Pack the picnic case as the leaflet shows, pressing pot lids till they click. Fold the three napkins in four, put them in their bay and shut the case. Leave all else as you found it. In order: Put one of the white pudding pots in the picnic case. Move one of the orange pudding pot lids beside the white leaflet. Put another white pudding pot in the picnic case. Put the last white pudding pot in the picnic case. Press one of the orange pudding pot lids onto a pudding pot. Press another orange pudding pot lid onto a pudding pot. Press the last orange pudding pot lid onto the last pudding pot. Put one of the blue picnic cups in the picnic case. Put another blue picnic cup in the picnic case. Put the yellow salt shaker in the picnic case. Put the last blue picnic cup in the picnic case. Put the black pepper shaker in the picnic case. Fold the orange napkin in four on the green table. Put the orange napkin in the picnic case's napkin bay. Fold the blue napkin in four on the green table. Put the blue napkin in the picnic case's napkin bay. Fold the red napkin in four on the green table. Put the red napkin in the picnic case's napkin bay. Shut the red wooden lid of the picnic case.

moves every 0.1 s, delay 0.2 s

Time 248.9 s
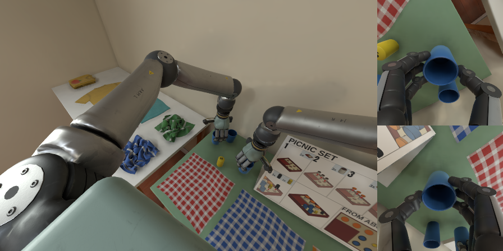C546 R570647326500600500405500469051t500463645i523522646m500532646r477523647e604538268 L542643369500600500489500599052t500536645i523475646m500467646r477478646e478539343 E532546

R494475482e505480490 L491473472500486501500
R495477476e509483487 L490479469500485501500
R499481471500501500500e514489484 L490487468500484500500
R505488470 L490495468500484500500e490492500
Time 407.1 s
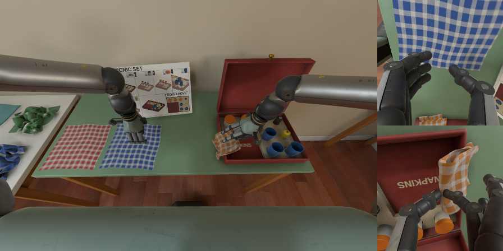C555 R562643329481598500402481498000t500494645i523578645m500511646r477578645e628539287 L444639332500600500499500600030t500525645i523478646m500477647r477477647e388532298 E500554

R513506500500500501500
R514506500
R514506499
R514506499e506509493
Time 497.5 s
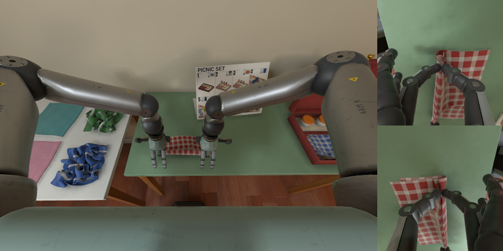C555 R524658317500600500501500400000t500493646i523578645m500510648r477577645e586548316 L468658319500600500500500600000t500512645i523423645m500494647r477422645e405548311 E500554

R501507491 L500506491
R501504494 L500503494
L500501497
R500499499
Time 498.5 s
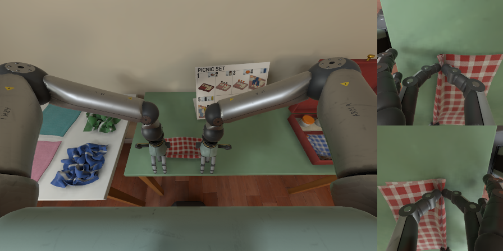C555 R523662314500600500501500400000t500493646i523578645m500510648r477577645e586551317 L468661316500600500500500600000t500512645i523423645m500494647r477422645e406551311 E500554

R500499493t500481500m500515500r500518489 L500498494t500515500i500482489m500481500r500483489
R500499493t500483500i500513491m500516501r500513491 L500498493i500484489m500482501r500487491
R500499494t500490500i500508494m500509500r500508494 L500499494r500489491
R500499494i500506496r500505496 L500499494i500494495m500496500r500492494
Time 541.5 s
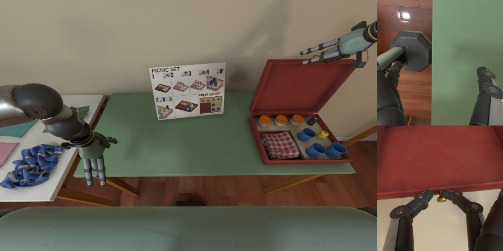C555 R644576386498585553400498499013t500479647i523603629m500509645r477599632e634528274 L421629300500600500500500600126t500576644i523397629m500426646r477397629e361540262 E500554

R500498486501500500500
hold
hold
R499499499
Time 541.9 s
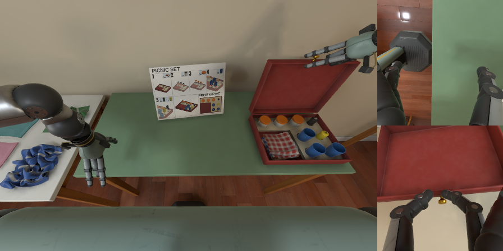C555 R644576380498584555400498499012t500479647i523603629m500509645r477599632e637530269 L421629300500600500500500600126t500576644i523397629m500426646r477397629e361540263 E500554

hold
R499499499t500504498m500506501r500504496
R500498502499499500500t500501498m500510501
R500498506498499501500t500497498m500513501
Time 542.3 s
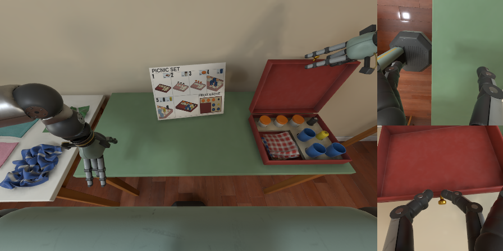C555 R644576380498584554400498499012t500479647i523603629m500509645r477599632e637530269 L421630300500600500500500600126t500576644i523397629m500426646r477397629e361540262 E500554

R498498509497499501500t500492499m500513501r500502498
R498499509497500501500e486488518
R499498508498500501500e487490517
R500497507498499501500
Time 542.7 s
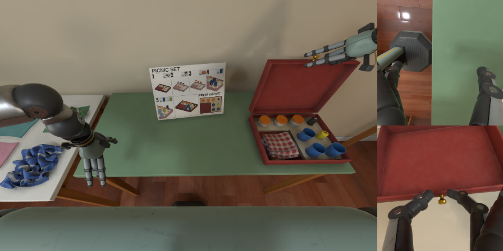C555 R644576383496586551400496497028t500476645i523603629m500522646r477599633e633526275 L421629300500600500500500600126t500576644i523397629m500426646r477397629e361540263 E500554

R500498507497499501500r500503498
R499498508497499501500
R499499508498500501500r500504496
R499500508499500501500r500503497 L499500499
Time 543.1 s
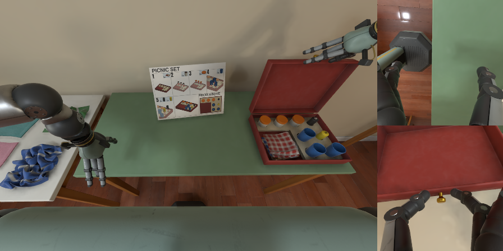C555 R644575387494588548400495497035t500473645i523603629m500526647r477599633e626523284 L421629300500600500500500600126t500576644i523397629m500426646r477397629e361540263 E500554

R499500507499500500500
R499500507499500500500
R499502507
R499503507
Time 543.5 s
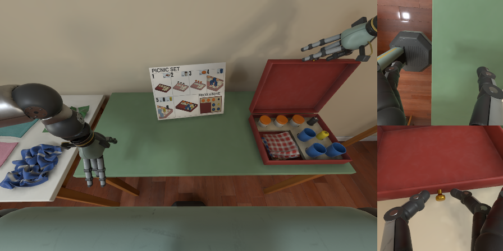C555 R644575391492589546400493496035t500473645i523603629m500526647r477602629e619522291 L421629300500600500500500600126t500576644i523397629m500426646r477397629e361540262 E500554

R499503507
R500502507
R499502507
R499502506
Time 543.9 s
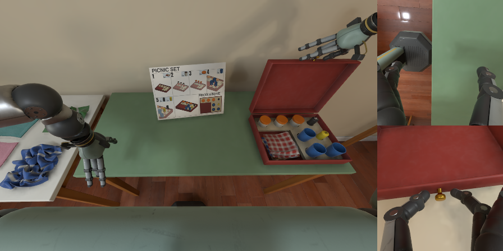C555 R644577395492589545400493497035t500473645i523603629m500526647r477602629e613524298 L421629300500600500500500600126t500576644i523397629m500426646r477397629e361540262 E500554

hold
hold
hold
R499499497
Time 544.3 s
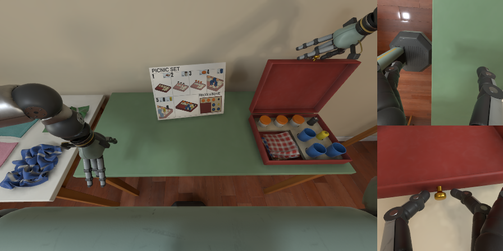C555 R644578398492589545400493497035t500473645i523603629m500526647r477602629e609525301 L421629300500600500500500600126t500576644i523397629m500426646r477397629e362540262 E500554

Rt500501500m500498500
Rt500504500m500495500
hold
Rt500504500m500495500
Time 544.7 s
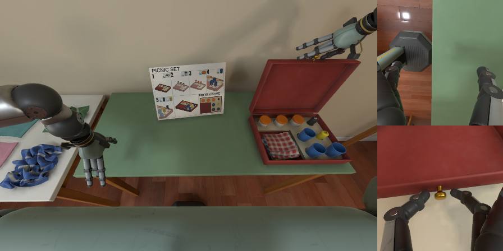C555 R644578398492589545400493497033t500474645i523603629m500524647r477602629e609525301 L421629300500600500500500600126t500576644i523397629m500426646r477397629e361540262 E500554

Rt500504500m500495500
Rt500504500m500495500
Rt500504500m500495500
Rt500504500m500495500
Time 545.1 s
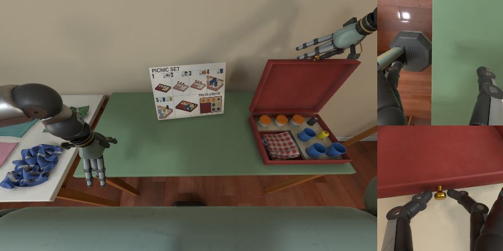C555 R644578398492589545400493497022t500478645i523603629m500518647r477602629e609525301 L421629300500600500500500600126t500576644i523397629m500426646r477397629e361540262 E500554

Rt500504500m500499500
Rt500504501
Rt500503499m500493497
Rt500509496i500497503m500481492r500495504
Rt500516492i500494505m500472486r500494505
Rt500517492i500492506m500471485r500494505
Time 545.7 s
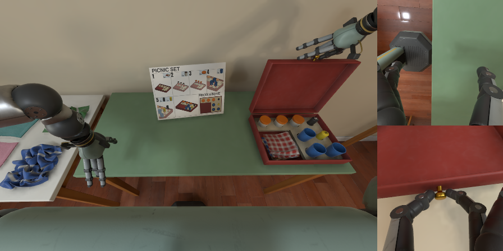C555 R644578398492589545400493497017t500482645i523603629m500516647r477602629e609525301 L421629300500600500500500600126t500576644i523397629m500426646r477397629e361540262 E500554

Ri500493505m500472486r500494505
Ri500494505r500494505
Ri500493504r500493505
Ri500493504r500493504
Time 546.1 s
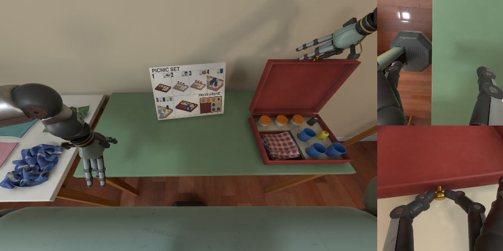C555 R644578398492589545400493497013t500483644i523594636m500514646r477595635e609525301 L421629300500600500500500600126t500576644i523397629m500426646r477397629e361540262 E500554

Ri500493504r500493504
Ri500493504r500493504
R500500493i500493504r500493504
R500498488501500500500i500493504r500493504
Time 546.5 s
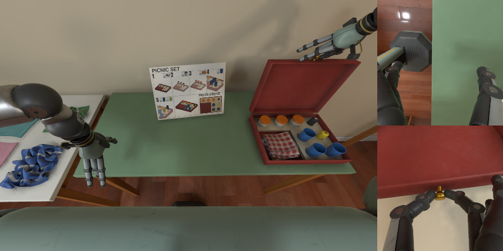C555 R644578398492589545400493497013t500483644i523587640m500514646r477587640e609525301 L421629300500600500500500600126t500576644i523397629m500426646r477397629e362540262 E500554

R501496485t500514494i500494503m500478489
R500495486502500500500t500510496m500485492
R499497486502500500500t500511496m500484492
R499497486t500494503i500524484m500508505r500523484
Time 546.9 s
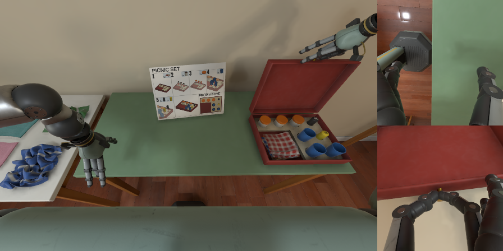C555 R644577393493588547400493497000t500490641i523579645m500502641r477580645e620524291 L421629300500600500500500600126t500576644i523397629m500426646r477397629e361540262 E500554

R499497490t500497503m500505505
R498498495t500499503m500503504
R498499498m500499502
Rt500503501m500497500r500503498
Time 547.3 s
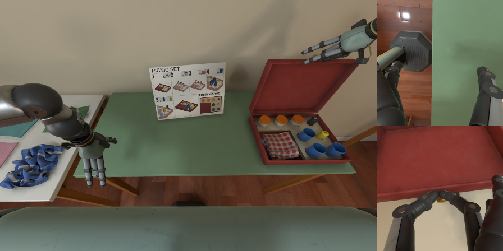C555 R644576389492588548400493496002t500487644i523598633m500507646r477598633e625525286 L421629300500600500500500600126t500576644i523397629m500426646r477397629e361540262 E500554

Rt500505500
Rt500503500m500501500
R499497498500499499500t500498500m500506500
R499496497501497497500t500493500m500509500
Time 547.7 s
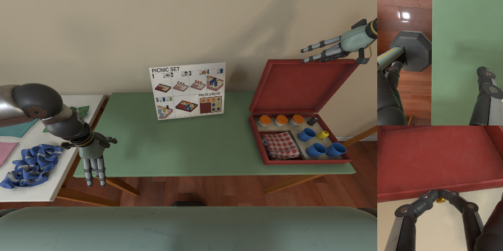C555 R644576389492588548400493496000t500490645i523602629m500505647r477603629e625525285 L421629300500600500500500600126t500576644i523397629m500426646r477397629e361540262 E500554

R499494496501495495500t500490500m500511500
R499491495501493494500t500488500m500512500
R499489495501490492500t500487500m500513500
R499488494502488490500t500487500m500513500
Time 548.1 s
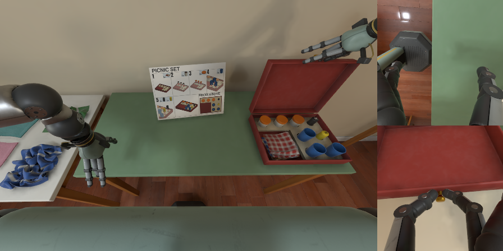C555 R644574388494588548400499491013t500484645i523602629m500515647r477603629e626524284 L421629300500600500500500600126t500576644i523397629m500426646r477397629e361540262 E500554

R499487493502487489500t500487500m500513500
R499488494501487489500t500487500m500512500
R499491497501486490500t500487500m500512500
R499496500501485491500t500487500m500512500
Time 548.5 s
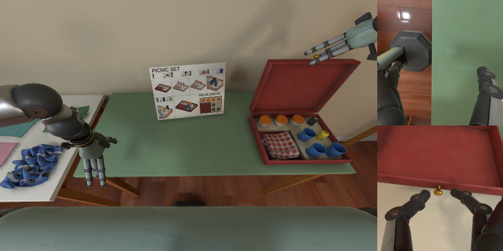C555 R644570386498587550405514473042t500470645i523602629m500529647r477603629e628522280 L421629300500600500500500600126t500576644i523397629m500426646r477397629e361540262 E500554

R499499502500485491500t500488500m500511500
R499499503500485491500
R499499503500485491500
R500499502500485491500
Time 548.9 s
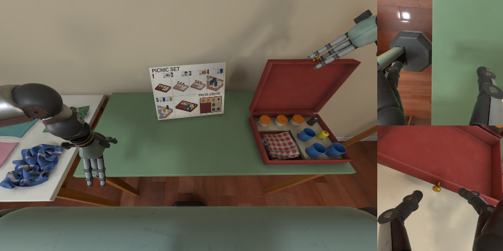C555 R644568387499587550416527452068t500456645i523602629m500543647r477603629e627520281 L421629300500600500500500600126t500576644i523397629m500426646r477397629e361540262 E500554

R499499501500486491500
R499498501500485491500
R499499502500485491500
R499499503501485491500
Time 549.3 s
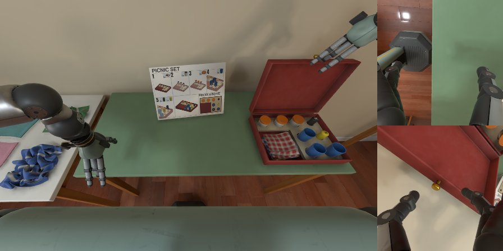C555 R644568389500587550434537435074t500453645i523602629m500545647r477603629e626519282 L421629300500600500500500600126t500576644i523397629m500426646r477397629e361540262 E500554

R500499502500485491500
R500499502500485491500
R499501504500485491500
R499506505500485491500
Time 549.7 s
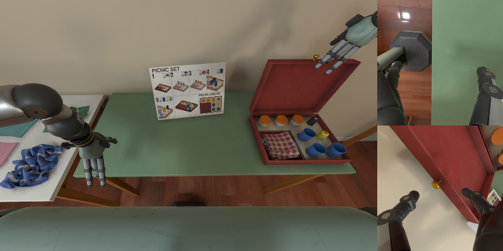C555 R644568390500587550456545422074t500453645i523602629m500545647r477603629e624518283 L421629300500600500500500600126t500576644i523397629m500426646r477397629e361540262 E500554

R499510505500485492500
R500512506500486492500
R500511506501488492500
R499508504501490494500
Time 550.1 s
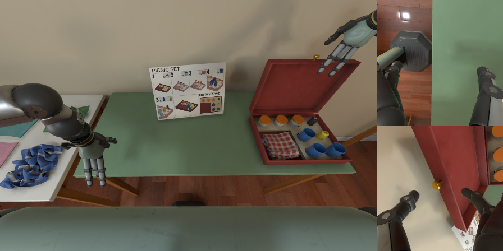C555 R644572393499587550482549415074t500453645i523602629m500545647r477603629e623519286 L421629300500600500500500600126t500576644i523397629m500426646r477397629e361540262 E500554

R499506502500492495500e496506509
R499504502500494497500e495507510
R499502500500497498500e497505506
R500500499
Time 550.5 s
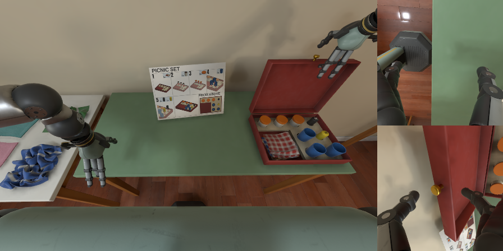C555 R644576396500587550499550413074t500453645i523602629m500545647r477603629e622521288 L421629300500600500500500600126t500576644i523397629m500426646r477397629e361540262 E500554

hold
hold
hold
hold
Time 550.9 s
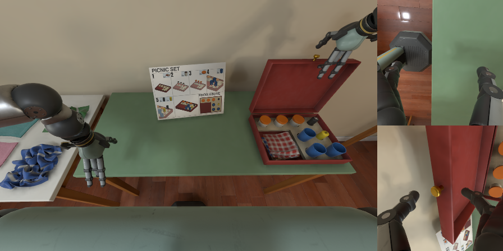C555 R644576396500587550501550413074t500453645i523602629m500545647r477603629e622522288 L421629300500600500500500600126t500576644i523397629m500426646r477397629e361540262 E500554

R499504497
R499509497
R500511497
R500511496
R500511496
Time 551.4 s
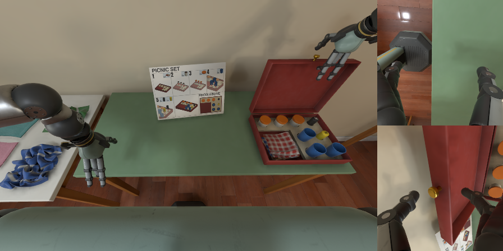C555 R644579395500587550501550413074t500453645i523602629m500545647r477603629e624523287 L421629300500600500500500600126t500576644i523397629m500426646r477397629e361540262 E500554

R499509495
R499504492
R499500489499500500500
R500496487497500500500
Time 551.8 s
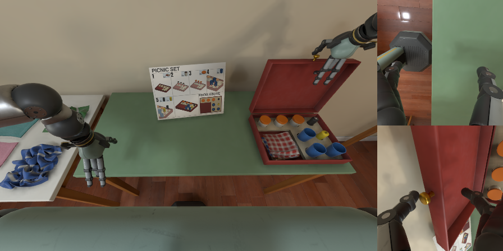C555 R644584394500587550501550413074t500453645i523602629m500545647r477603629e627525284 L421629300500600500500500600126t500576644i523397629m500426646r477397629e361540262 E500554

R500495487497500500500t500502500
R499494487497500500500
R500493488496500500500t500503499
R499493488496500500500t500503499
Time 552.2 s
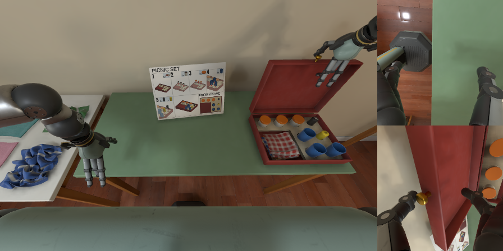C555 R644582389500588547501547412076t500451645i523602629m500545647r477603629e628524282 L421629300500600500500500600126t500576644i523397629m500426646r477397629e361540262 E500554

R499493488496500500500t500503499
R499493487496500500500
R499494487496500500500t500502500
R499494488496500500500t500502500
